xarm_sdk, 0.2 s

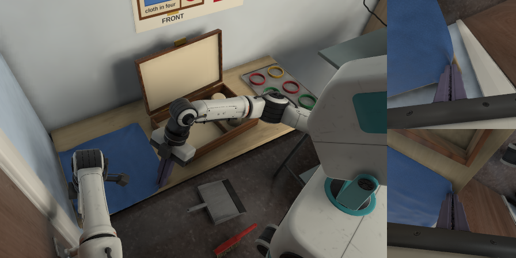R 496 150 840, 0 39 -92, -100 -6 -3, 3. L 579 367 839, 16 20 -97, -83 55 -2, 2. Base. Camera 129 434 1652, 41 -48 -77, -75 -67 2
right.set_servo_cartesian([495.6, 150.2, 840.4, -178.4, 22.9, -85.8])
right.set_gripper_position(18)
left.set_servo_cartesian([579.4, 367.4, 839.0, -178.7, 14.8, -123.1])
left.set_gripper_position(16)
base.move(0.0, 0.0, 0.0)

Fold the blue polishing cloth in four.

right.set_servo_cartesian([506.4, 147.9, 850.9, -176.7, 22.1, -86.0])
right.set_gripper_position(32)
left.set_servo_cartesian([588.9, 362.6, 849.5, -176.9, 14.8, -122.4])
left.set_gripper_position(19)
